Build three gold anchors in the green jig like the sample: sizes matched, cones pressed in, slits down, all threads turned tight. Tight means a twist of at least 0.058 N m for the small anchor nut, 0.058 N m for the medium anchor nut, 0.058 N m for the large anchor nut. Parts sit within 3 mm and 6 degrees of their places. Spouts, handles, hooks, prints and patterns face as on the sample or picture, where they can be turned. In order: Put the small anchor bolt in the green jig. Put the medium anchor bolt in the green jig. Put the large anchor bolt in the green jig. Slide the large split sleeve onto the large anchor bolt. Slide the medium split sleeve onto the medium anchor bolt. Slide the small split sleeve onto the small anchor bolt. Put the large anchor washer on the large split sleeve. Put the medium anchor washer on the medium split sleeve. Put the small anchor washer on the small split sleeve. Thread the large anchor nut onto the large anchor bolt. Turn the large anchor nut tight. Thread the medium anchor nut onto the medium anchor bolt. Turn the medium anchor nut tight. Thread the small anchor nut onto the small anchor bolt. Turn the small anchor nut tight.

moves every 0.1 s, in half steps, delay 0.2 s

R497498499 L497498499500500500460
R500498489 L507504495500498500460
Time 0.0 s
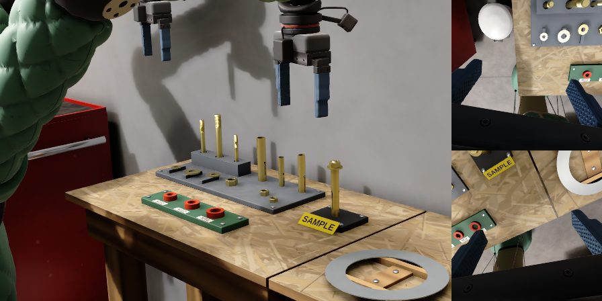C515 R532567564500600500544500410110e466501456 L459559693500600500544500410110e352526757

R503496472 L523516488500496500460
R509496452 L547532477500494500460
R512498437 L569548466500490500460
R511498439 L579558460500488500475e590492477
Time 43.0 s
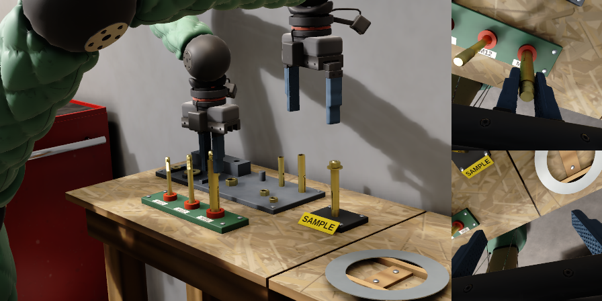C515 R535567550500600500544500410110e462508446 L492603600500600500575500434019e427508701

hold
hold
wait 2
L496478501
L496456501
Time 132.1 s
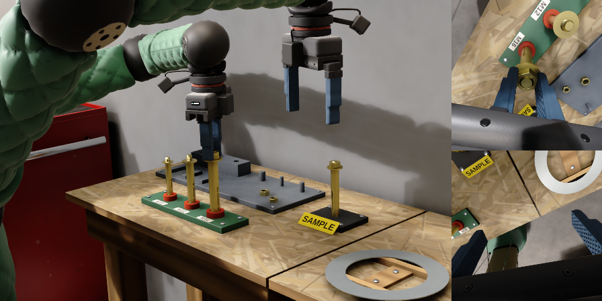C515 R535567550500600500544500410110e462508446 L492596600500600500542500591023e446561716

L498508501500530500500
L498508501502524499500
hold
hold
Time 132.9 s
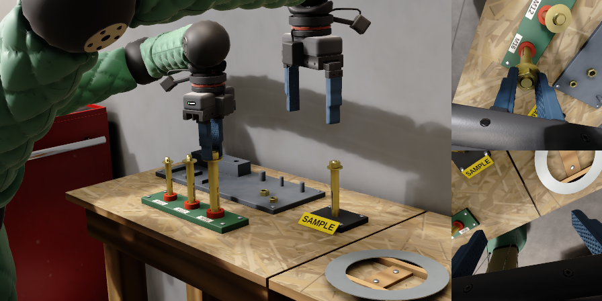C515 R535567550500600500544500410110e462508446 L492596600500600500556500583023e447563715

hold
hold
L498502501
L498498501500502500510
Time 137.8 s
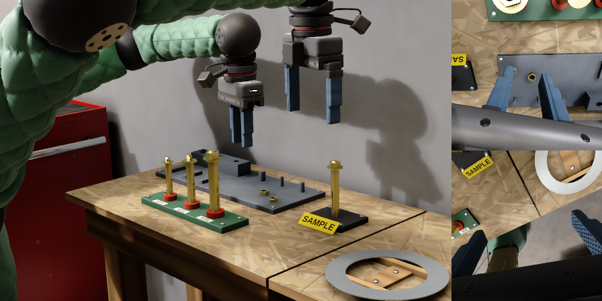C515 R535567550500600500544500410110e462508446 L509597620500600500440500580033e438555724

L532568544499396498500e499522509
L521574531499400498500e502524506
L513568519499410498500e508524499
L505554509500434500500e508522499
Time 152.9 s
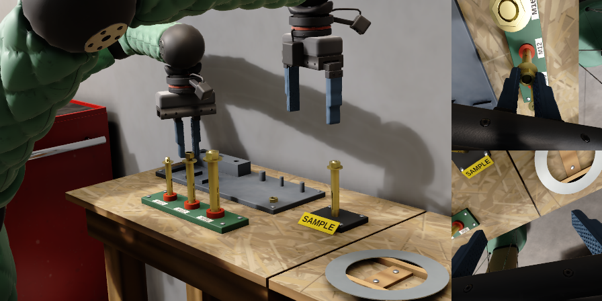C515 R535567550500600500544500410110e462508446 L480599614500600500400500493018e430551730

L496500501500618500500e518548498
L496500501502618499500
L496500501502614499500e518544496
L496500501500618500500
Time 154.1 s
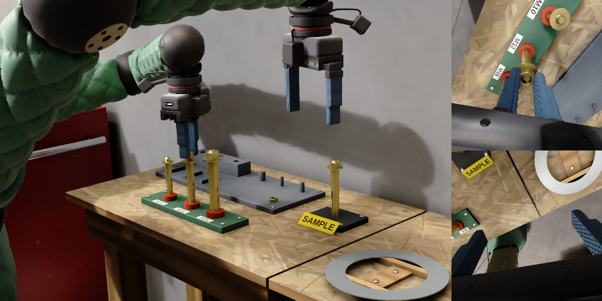C515 R535567550500600500544500410110e462508446 L480599614500600500553500585018e437572729

L496498501500498500510
hold
hold
L498498501
L498498501500494500500
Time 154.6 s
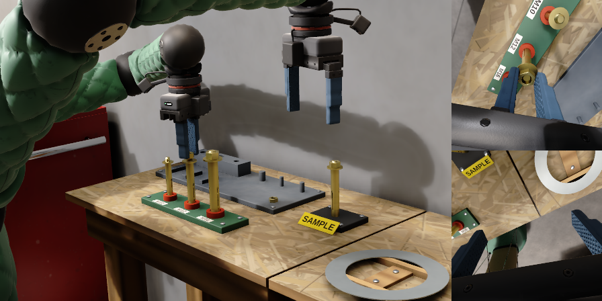C515 R535567550500600500544500410110e462508446 L479599614500600500553500585028e437572729

L498498501500456500500
L498496501500414500500e496476499
L496496501500390500500
L496496501500388500500
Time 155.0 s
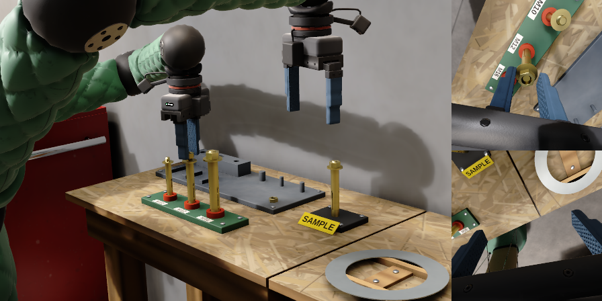C515 R535567550500600500544500410110e462508446 L480599614500600500535500594028e437570729

L496498501500388500500e490466501
L498496501500388500500
L498496501499386498500
L497496499500386500500e492470501
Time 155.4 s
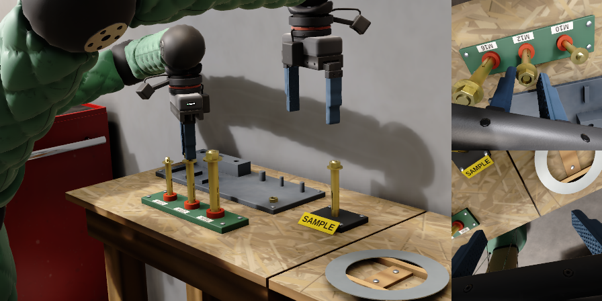C515 R535567550500600500544500410110e462508446 L480599614500600500458500591028e434562730

L496496499500388500500
L496498501500390500500e490464497
L496498501499388498500
L498496501499386498500e488460496
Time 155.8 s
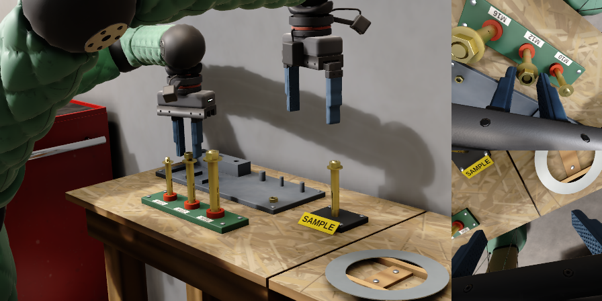C515 R535567550500600500544500410110e462508446 L480599614500600500405500532028e431554730

L498496501500386500500
L498496501498386501500e487460494
L496498501498386501500
L496496501500388500500
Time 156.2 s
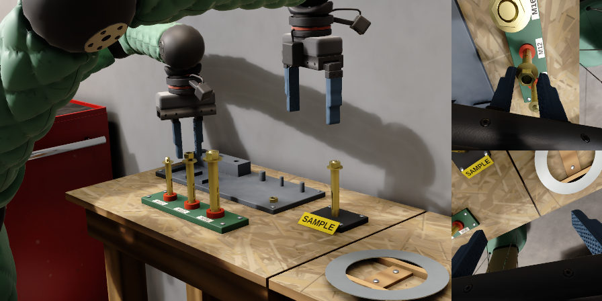C515 R535567550500600500544500410110e462508446 L480599614500600501411500454028e428544729

L496496501500388500500e489458487
L498498501500386500500
L498496501499386498500e485454486
L496498501499388498500
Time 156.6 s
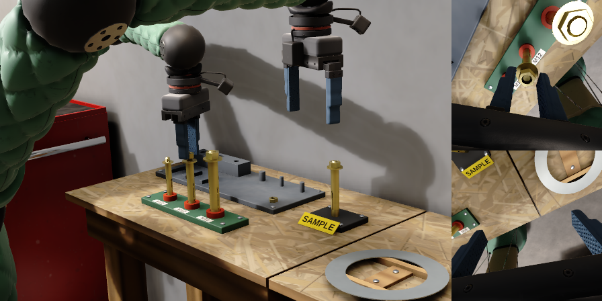C515 R535567550500600500544500410110e462508446 L480599614500600500472500404028e425534727

L496496501500388500500e485452482
L496498501500388500500
L497496499499388498500e485450476
L497498499499386498500
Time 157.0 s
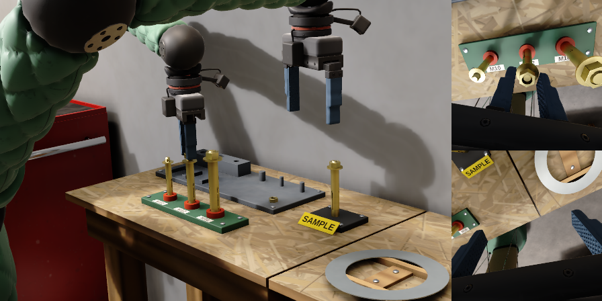C515 R535567550500600500544500410110e462508446 L480599614500600500550500413028e420524724

L498496501498386501500e483446470
L497496503498394501500
L496496501499434498500
hold
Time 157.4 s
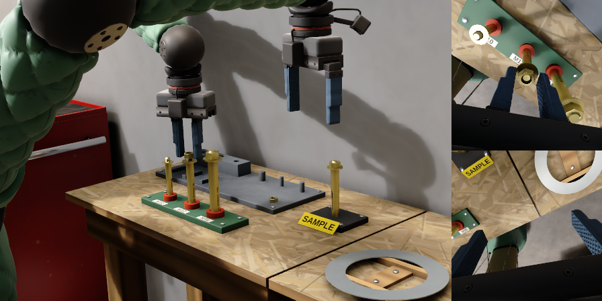C515 R535567550500600500544500410110e462508446 L480599614500600500597500476028e415512718

L498498501500496500500
L499498503500500500472
hold
L496496501500500500500
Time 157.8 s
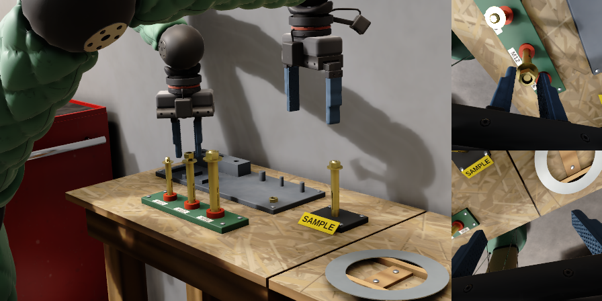C515 R535567550500600500544500410110e462508446 L480599614500600500600500496028e414510718

hold
L497496499500504500500
L497498499500524500500
L498498501500550500500
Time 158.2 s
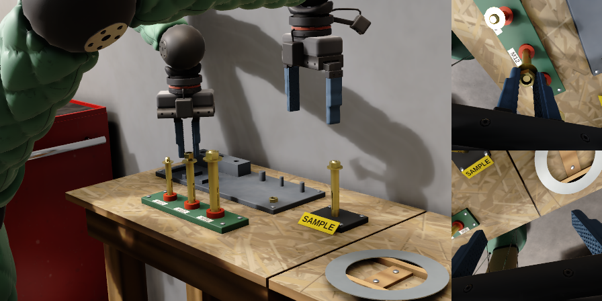C515 R535567550500600500544500410110e462508446 L480599614500600500600500496018e415510718

L496498501500582500500e526550521
L496498501500604500500
L496498499500614500500e531564523
L496498499500616500500
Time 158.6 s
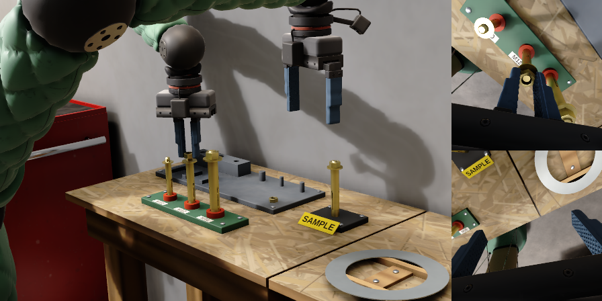C515 R535567550500600500544500410110e462508446 L480599614500600500589500455018e418518722

L496498499500618500500e531564517
L496498499500616500500
L496498501500618500500e528562514
L496498501500618500500
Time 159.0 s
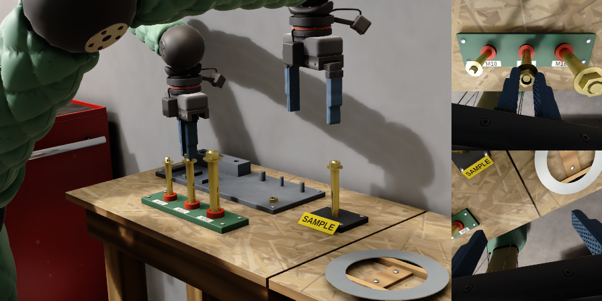C515 R535567550500600500544500410110e462508446 L480599614500600500527500404018e423530726

L496498501502618499500e526558508
L496498501502616499500
L496498501500616500500e525554504
L496500501500614500500
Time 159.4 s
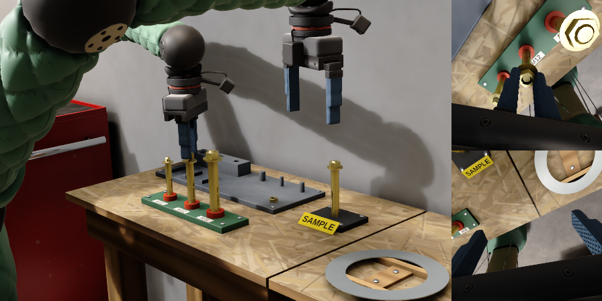C515 R535567550500600500544500410110e462508446 L480599614500600500446500416018e427541729

L496500501502618499500
L496500501502616499500e522552501
L496500501500618500500
L496500501500618500500e517548500
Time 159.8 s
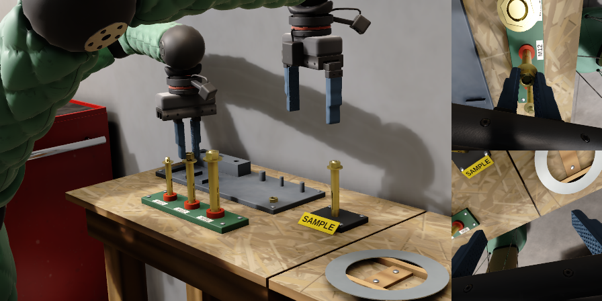C515 R535567550500600500544500410110e462508446 L480599614500600500401500483018e430551730

L497498503502618499500
L498498501502618499500
L498498501502614499500e518548498
L498498501500616500500e516542497
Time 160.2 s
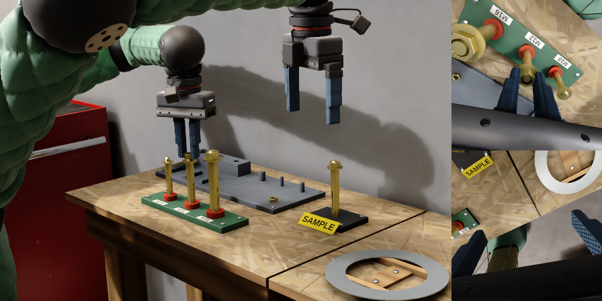C515 R535567550500600500544500410110e462508446 L479599614500600500422500563018e434560730

L498498501500616500500
L498498501502616499500e515540495
L498498501500616500500
L498498501500610500500
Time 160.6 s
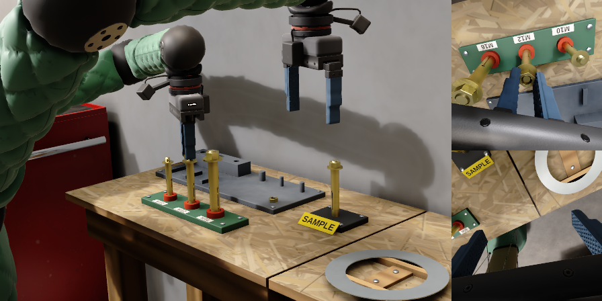C515 R535567550500600500544500410110e462508446 L479599614500600500493500600018e436568730

L498498501499572498500e509526495
hold
L498498501500504500500
hold
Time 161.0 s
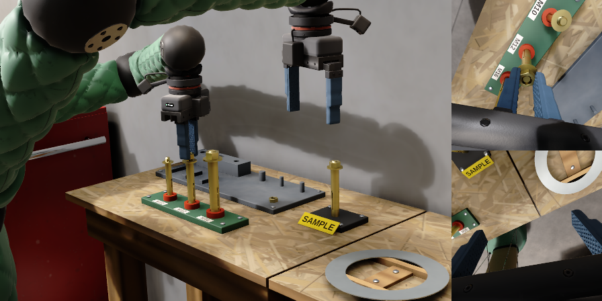C515 R535567550500600500544500410110e462508446 L479599614500600500553500585018e437573729

L498498501499500498510
hold
hold
hold
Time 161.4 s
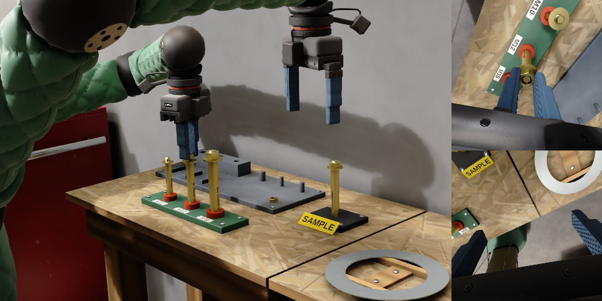C515 R535567550500600500544500410110e462508446 L479599614500600500554500584026e437573729

L496496501500492500500
L496496501500454500500
L496496501500414500500
L496496501500392500500e492466501
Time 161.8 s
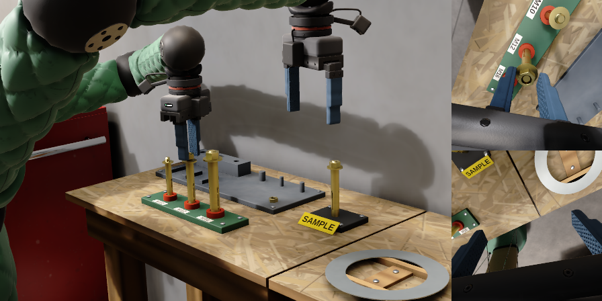C515 R535567550500600500544500410110e462508446 L480599614500600500549500587028e437572729

L498496501500390500500
L498496501500390500500
L498498501500386500500e492470501
L496498501499388498500
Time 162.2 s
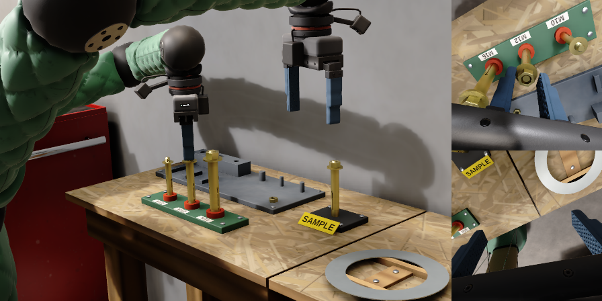C515 R535567550500600500544500410110e462508446 L480599614500600500476500597028e435564730

L496496499499388498500e490468501
L496496499500388500500
L498496501498386501500e490464497
L498498501500386500500
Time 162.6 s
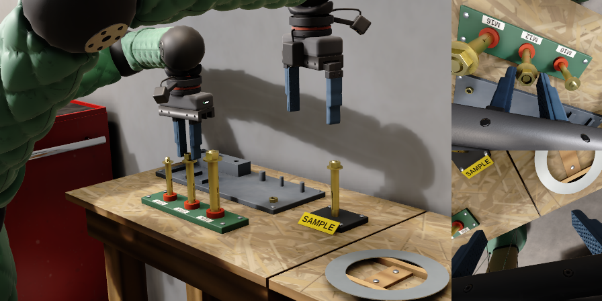C515 R535567550500600500544500410110e462508446 L479599614501600500414500550028e432556730

L496498501500388500500e488460496
L496496501500386500500
L498496501499388498500
L498496501499388498500e489462493
